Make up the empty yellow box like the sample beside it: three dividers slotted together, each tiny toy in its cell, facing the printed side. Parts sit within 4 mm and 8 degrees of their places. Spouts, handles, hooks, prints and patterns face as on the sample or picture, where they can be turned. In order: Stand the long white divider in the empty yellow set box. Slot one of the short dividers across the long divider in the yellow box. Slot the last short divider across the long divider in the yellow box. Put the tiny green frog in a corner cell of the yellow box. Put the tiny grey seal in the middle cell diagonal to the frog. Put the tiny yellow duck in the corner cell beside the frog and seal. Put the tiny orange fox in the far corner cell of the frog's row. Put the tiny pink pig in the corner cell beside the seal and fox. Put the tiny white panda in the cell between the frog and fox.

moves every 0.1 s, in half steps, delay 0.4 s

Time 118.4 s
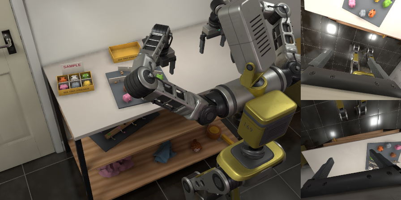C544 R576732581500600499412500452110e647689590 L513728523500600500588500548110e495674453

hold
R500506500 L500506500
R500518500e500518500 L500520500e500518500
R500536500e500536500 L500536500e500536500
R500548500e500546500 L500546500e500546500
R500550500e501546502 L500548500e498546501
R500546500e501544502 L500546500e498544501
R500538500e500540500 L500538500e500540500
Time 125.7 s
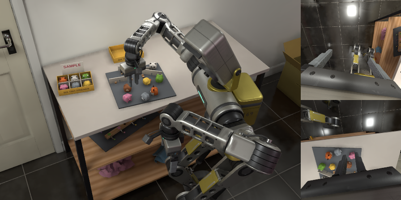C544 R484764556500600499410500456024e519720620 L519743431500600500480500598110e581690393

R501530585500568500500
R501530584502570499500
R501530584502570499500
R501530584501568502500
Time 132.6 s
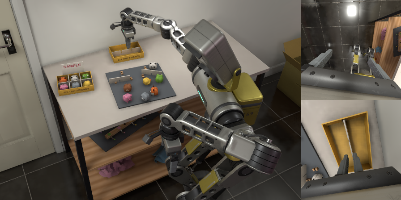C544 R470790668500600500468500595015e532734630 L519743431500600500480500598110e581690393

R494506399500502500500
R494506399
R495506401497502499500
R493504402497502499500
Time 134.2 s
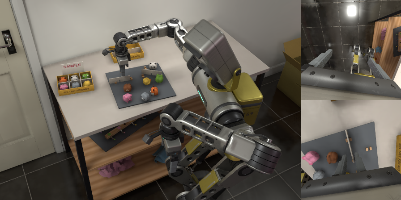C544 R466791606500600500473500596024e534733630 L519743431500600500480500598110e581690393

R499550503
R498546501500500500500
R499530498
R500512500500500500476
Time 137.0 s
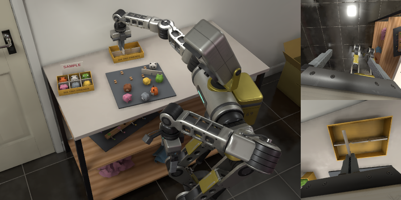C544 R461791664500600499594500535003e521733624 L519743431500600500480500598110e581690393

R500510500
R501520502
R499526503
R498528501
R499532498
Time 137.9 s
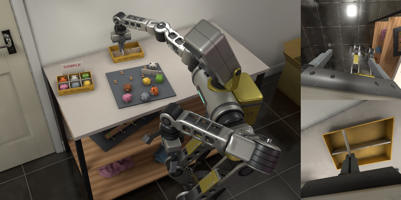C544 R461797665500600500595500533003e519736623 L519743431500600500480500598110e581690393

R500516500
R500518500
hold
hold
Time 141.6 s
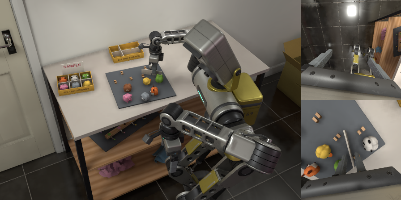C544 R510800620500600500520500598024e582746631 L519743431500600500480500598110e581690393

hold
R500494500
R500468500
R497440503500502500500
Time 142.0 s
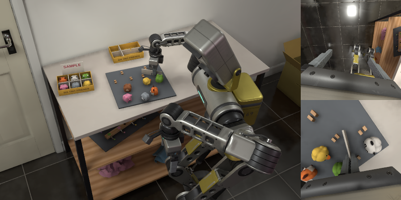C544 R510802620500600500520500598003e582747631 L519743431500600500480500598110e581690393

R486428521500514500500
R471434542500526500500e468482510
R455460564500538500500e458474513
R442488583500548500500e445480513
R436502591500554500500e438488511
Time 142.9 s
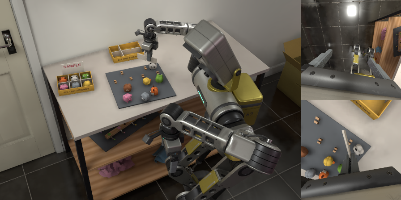C544 R499786636500600499551501586003e569741634 L519743431500600500480500598110e581690393

R440520590502552499500
R450524574503542501500
R463524555504532501500
R480516531504518501500
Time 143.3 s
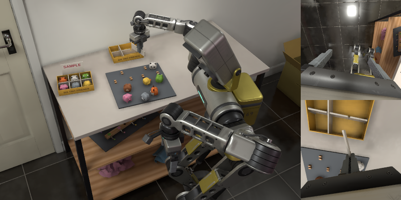C544 R486787656500600499581500558003e552738634 L519743431500600500480500598110e581690393

hold
hold
hold
R499508503
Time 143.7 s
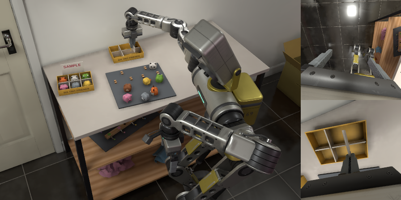C544 R476791670500600500594500533003e537736631 L519743431500600500480500598110e581690393

R499518503
R498526501
R500530500
R500532500
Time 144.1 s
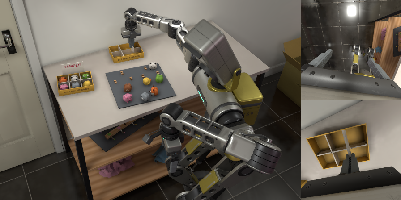C544 R476792670500600501595500532003e537736631 L519743431500600500480500598110e581690393

R500534500
R500534500
R500530500
R500522500
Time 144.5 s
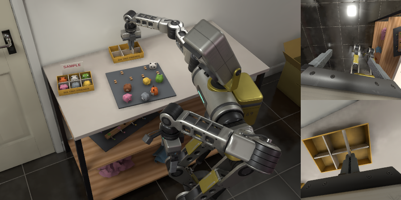C544 R476797670500600501595500532003e536737631 L519743431500600500480500598110e581690393

R500514500
R500514500
R500514500499500498500
hold
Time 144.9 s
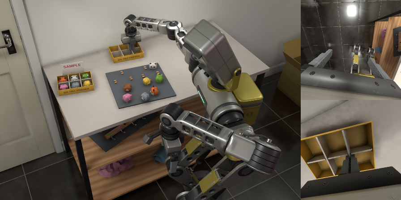C544 R476803670500600500595500532003e535737631 L519743431500600500480500598110e581690393

hold
R500508500500500500512
R500496500
R500458500
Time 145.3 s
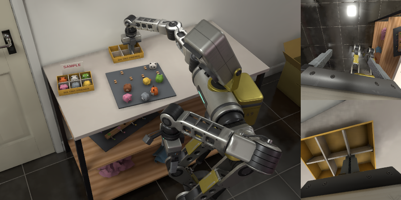C544 R476803670500600500595500532003e535737631 L520744431500600500480500598110e581690393

R505420494500496500500
R521426473499486498500
R539452444499474496500
R552478423499466496500
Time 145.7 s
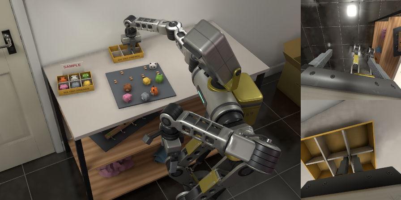C544 R475802670500600500595500532015e536737631 L519743431500600499480501598110e581690393

R559496413498460494537e583516510
R562504410496458493500e573520505
R561504408494458495500
R563504405494458495500
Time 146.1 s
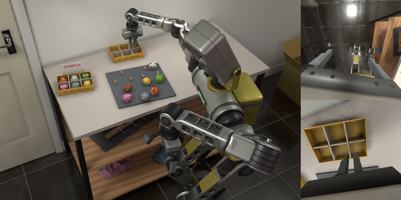C544 R481789662501600500589499545015e549737634 L519743431500600499480500598110e581690393

R563506407496456493500
R561506408494456494500e551512495
R561504408494458495500
R563504407494458495500
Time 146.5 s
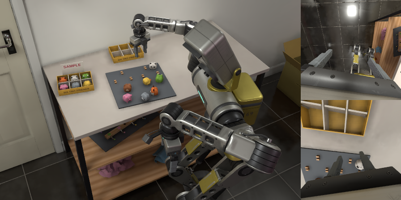C544 R494789642504600499572497570052e564740635 L519743431500600499480500598110e581690393

R560504410494458494500
R550504424492466496500e525488494
R537504443495474497500e518488497
R522502468497486497500
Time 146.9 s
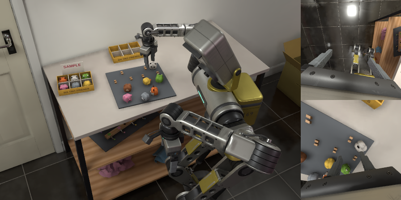C544 R507790623508600499546497589052e575741633 L519743431500600500480500598110e581690393

hold
R501500497
hold
R500504500
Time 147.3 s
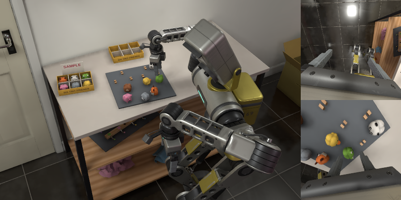C544 R516791608511599498524499597052e578740632 L519743431500600500480500598110e581690393

R499516498498500501500
R499528498
R499536498
R497534499
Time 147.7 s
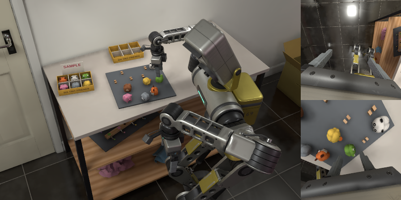C544 R517791607512599497524500597052e578740632 L519743431500600500480500598110e581690393

R498522501
R500508500500500500476
R500502500
hold
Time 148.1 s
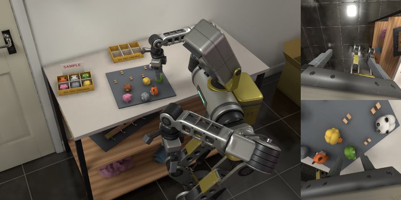C544 R517797607512599497524500597052e578739633 L519743431500600500480500598110e581690393

hold
R500496500
R500470500
R499440503501504502500e501508497
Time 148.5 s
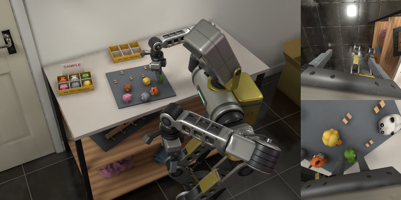C544 R517799607512599497524500597032e578739633 L519743431500600500480500598110e581690393

R491428519503518501500e498496501
R483432539505536503500e497472503
R473458554505552503500e496464499
R468486564506562505500e492474500
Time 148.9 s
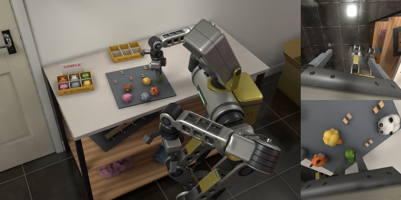C544 R516795607512599497524500597029e578739632 L519743431500600500480500598110e581690393

R465500569506566505500e492494502
R465502569506566505500e484498503
R465502569506568505500e480498504
R465500569506568505500e480498504
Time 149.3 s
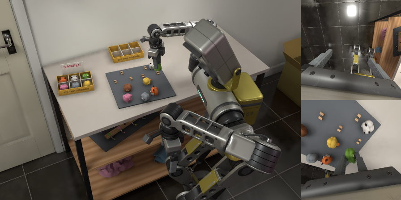C544 R512783616509600497552498585029e578734633 L519743431500600500480500598110e581690393

R465500569504566507500e480502504
R465502569504566507500e474502504
R467502569502566506500e472502504
R467500569502566506500e468502504
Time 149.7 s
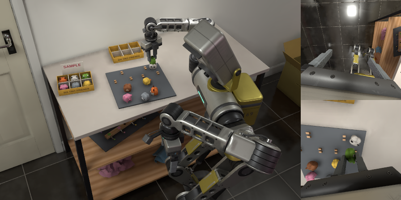C544 R505783632504600497587498549029e574733634 L519743431500600500480500598110e581690393

R466500571502566506500e466504504
R465500569500568506500
R465500569498568507500
R467502569498566507500
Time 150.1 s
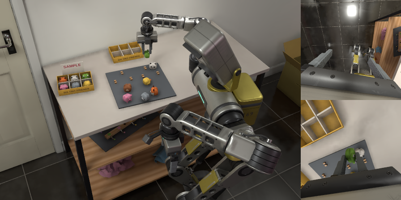C544 R497783647499600498600501501029e568734634 L519743431500600500480500598110e581690393

R465502569498566507500
R465504569498566507500
R465508569496566508500
R466510567495564506500
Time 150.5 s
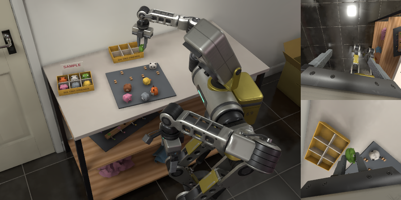C544 R490784662494600499587505451029e558734635 L519743431500600500480500598110e581690393

R473510554497550505500
R480510538497534505500
R491506519499518503500
R495502506500506500500
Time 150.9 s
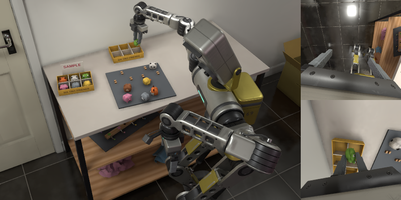C544 R483785677489599500553506415029e543735633 L519743431500600500480500598110e581690393

hold
hold
R500522500
R500546500
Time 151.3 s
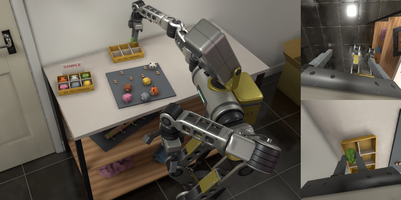C544 R479787684487599500532505406029e535735631 L519743431500600500480500598110e581690393

R500554500
R500548500
R500534500
R500522500
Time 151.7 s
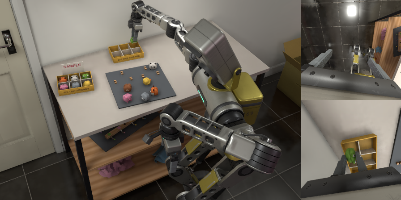C544 R479790684487599501532505406029e535736631 L519743431500600500480500598110e581690393

hold
R500502500
hold
hold
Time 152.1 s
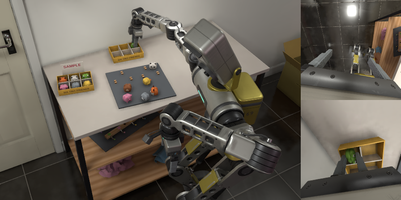C544 R479799684487599501532505406029e534738630 L519743431500600500480500598110e581690393

R500500500500500500508
hold
hold
hold
R500482500
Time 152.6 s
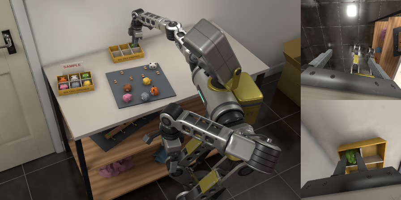C544 R479800684487599501532505406036e534738630 L519743431500600500480500598110e581690393

R500450500
R502442485502492499500
R507462460504480499500
R511480442504472499500
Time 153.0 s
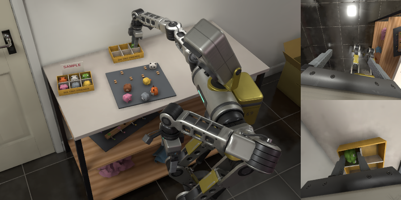C544 R479798684487599501533505406037e535738631 L519743431500600500480500598110e581690393

R515488426503464497500e570496516
R517494407505454496500e568498510
R518500390505446496511e565498507
R522504380505440494500
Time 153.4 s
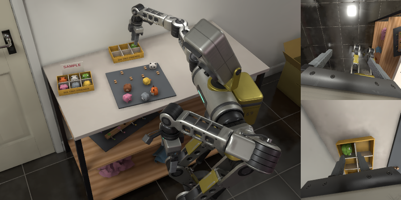C544 R480789677487599502544507411037e545734634 L519743431500600500480500598110e581690393

R522506374505438494500
R523504371503436495500
R523504371502436493500
R522504374502436493500e506502500
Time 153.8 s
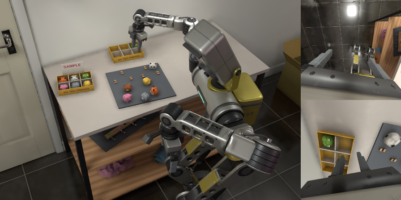C544 R484789655490599502575509434048e559734635 L519743431500600499480500598110e581690393

R522504374503436495500e494506500
R521504372503436495500
R521504370500436494500
R521506372500436494500
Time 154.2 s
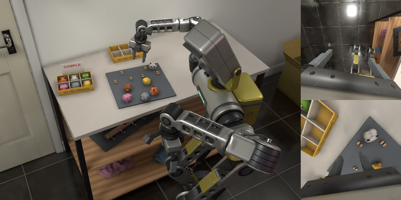C544 R489789627493600501597507476048e564733635 L519743431500600500480500598110e581690393

R524506373500436494500
R524504373500438494500
R520502381499442496500
R517502405499454496500
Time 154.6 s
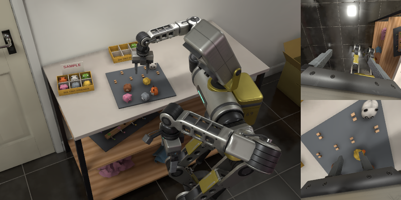C544 R493790600496600501597503523048e558733635 L519743431500600499480500598110e581690393

R512502436499468496500
R505502467499482498500
hold
R500500500
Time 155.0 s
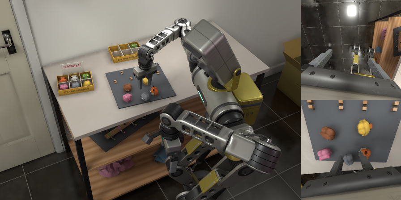C544 R498791575499600501579500561048e541736633 L519743431500600499480500598110e581690393

hold
R500504500
R497516499497502499500
R496528499
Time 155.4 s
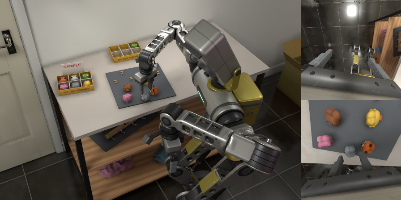C544 R498791571500600501574500567048e537737631 L519743431500600500480500598110e581690393

R498534501
R500532500
R500520500
R498508501501500502482
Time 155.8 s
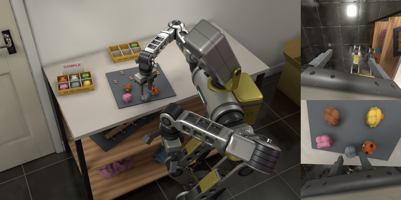C544 R498794571501600500575500567048e537737631 L519743431500600500480500598110e581690393

hold
R500500500500500500500
hold
R500492500
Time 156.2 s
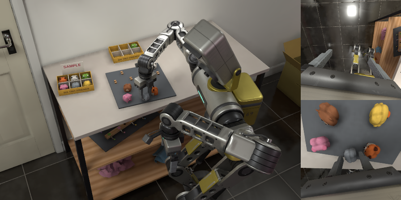C544 R498799571500600500575500567047e537738631 L519743431500600500480500598110e581690393

R500464500
R498438507500498500500
R491428532500488500500
R480436565500476500500
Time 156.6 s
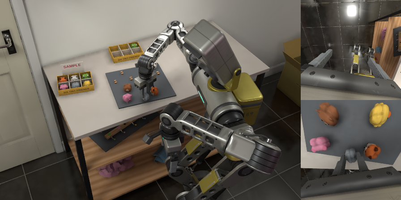C544 R498798571500600500575500567032e537737631 L519743431500600500480500598110e581690393

R471462595500466500500
R465488616502460499500e556496512
R463500623502456499500e545502509
R463502623500456500500
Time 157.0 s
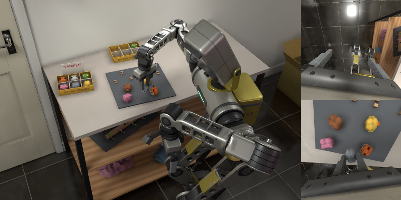C544 R495784578500600499568501573031e542735633 L519743431500600500480500598110e581690393

R463502623502456499500
R461504625502454499500
R461502623503454501500
R461502623503456501500
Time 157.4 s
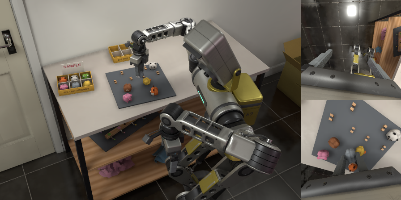C544 R488783603500600499543501590031e553734635 L519743431500600500480500598110e581690393

R461502623503456501500
R460504621502454499500
R463508616502456499500
R463512610503460501500
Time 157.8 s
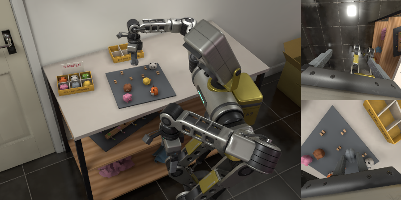C544 R480783630500600499511501599031e552734634 L519743431500600500480500598110e581690393

R470514591503466501500
R476514566502474499500
R486510536502486499500
R493506513
